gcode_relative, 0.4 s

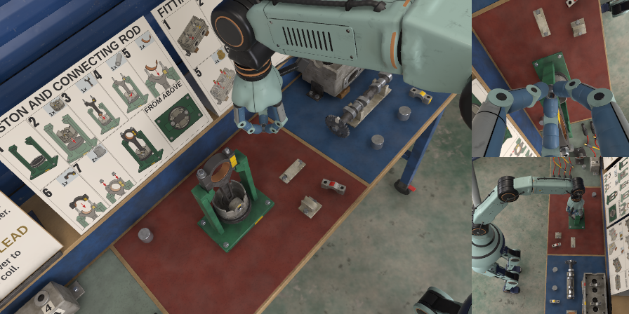R 542 72 275, 0 1 -100, -63 77 1, 7, tips 0 -11 146, 11 6 146, -9 6 146. Base. Camera 188 358 863, 48 -28 -83, -70 -70 -17

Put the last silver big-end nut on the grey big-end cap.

G91 G1 X24.0 Y71.9 Z6.0 A-1.5 B0.2 C15.4 S0.0
